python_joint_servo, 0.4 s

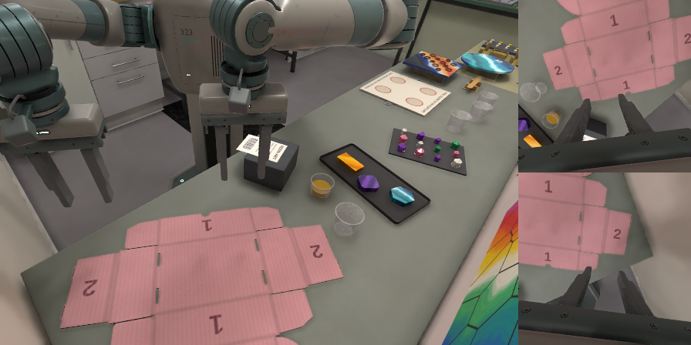R joints 111 28 -101 79 109 -93 43, 683 -180 159, -1 0 -100, 12 -99 0, 54. L joints 111 22 -94 83 -71 96 -116, 645 91 179, -1 0 -100, 5 -100 0, 57. Torso joints 559. Base. Camera 1047 75 550, -73 8 -68, 7 100 5
right.servo_j([1.943, 0.495, -1.756, 1.379, 1.896, -1.630, 0.742])
right.gripper.move(0.054)
left.servo_j([1.933, 0.382, -1.649, 1.450, -1.242, 1.672, -2.024])
left.gripper.move(0.057)
torso.move(0.559)
base.move(0.000, 0.000, 0.000)

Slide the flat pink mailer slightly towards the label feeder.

right.servo_j([1.832, 0.314, -1.780, 1.076, 1.841, -1.575, 0.608])
right.gripper.move(0.000)
left.servo_j([1.828, 0.424, -1.702, 1.288, -1.346, 1.615, -2.200])
left.gripper.move(0.000)
